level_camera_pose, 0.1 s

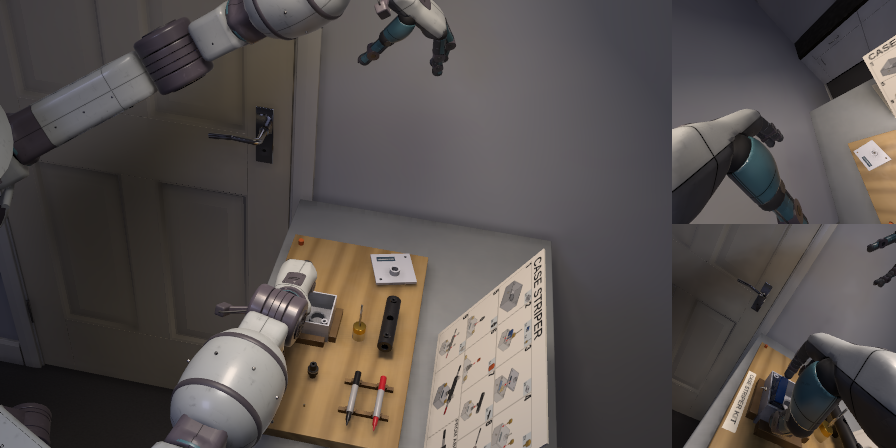R -6 1073 1079, 10 93 35, 25 -37 90, 40, tips 20 18 153, 21 101 154, 9 55 80. L 166 680 1332, -21 93 30, -97 -16 -21, 119, tips 21 14 152, 30 -130 154, 6 -130 154. Base. Camera 1157, 4 63 78, 100 -6 0
R498768520510593535525463590040t500500500i500500500m500500500 L542670583479593530403484479119t500500500i500500500m500500500 B500500500

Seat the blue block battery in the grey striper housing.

R498768520510593535525463590044t501497500i501502500m500498509
